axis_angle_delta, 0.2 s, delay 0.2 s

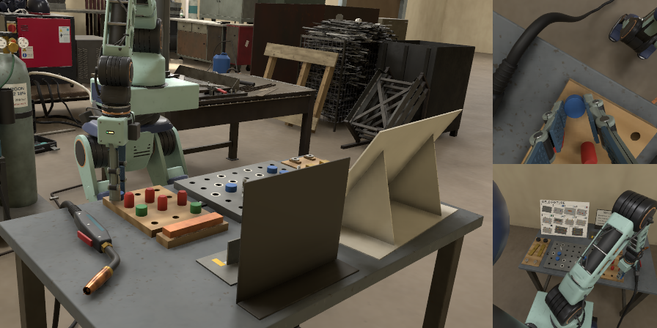R 370 -277 43, 0 0 -100, -70 71 0, 28. Base. Camera 1393 -827 488, -69 65 -31, 67 74 7

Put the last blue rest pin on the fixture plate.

position: 0.0 0.3 2.4; rotation: -0.64 -0.74 -0.18 0.1; gripper: 0.0
base: 0.0 0.0 0.0
